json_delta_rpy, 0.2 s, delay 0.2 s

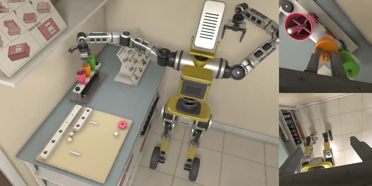R 366 -175 413, 0 1 -100, 0 -100 -1, 110. L 7 765 222, -1 2 -100, 87 49 0, 24. Base. Camera -1164 14 1250, 69 20 -70, 30 -95 2

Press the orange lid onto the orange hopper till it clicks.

{"left": {"position": {"x": -1.5, "y": -1.8, "z": 34.2}}}
